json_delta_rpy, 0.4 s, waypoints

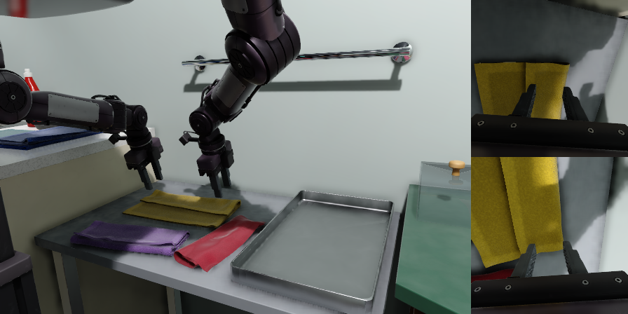R 536 15 788, 30 0 -95, 95 0 30, 42. L 523 243 788, 29 0 -96, 96 0 29, 42. Base. Camera -257 -432 1104, 86 44 -25, 44 -90 -4

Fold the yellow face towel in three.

{"right": {"position": {"x": 26.4, "y": 8.5, "z": -0.4}, "rotation": {"roll": 0.1, "pitch": 7.2, "yaw": 0.1}}, "left": {"position": {"x": 25.4, "y": -9.9, "z": 0.2}, "rotation": {"roll": 0.2, "pitch": 7.0, "yaw": 0.1}}, "base": {"forward": 0.1, "left": 0.0, "turn_left": 0.0}}
